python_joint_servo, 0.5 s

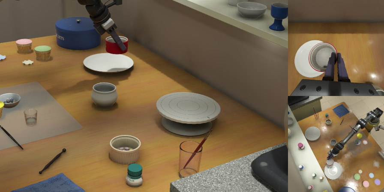R joints -35 63 3 45 -14 36 -151, 640 406 879, 53 20 -82, 28 -96 -5, 7. Camera 374 -1234 1489, 19 88 -44, 98 -19 4
arm.servo_j([-0.611, 1.095, 0.057, 0.786, -0.248, 0.632, -2.643])
arm.gripper.move(0.007)

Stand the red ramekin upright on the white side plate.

arm.servo_j([-0.708, 1.344, -0.006, 0.543, -0.240, 0.691, -2.632])
arm.gripper.move(0.000)
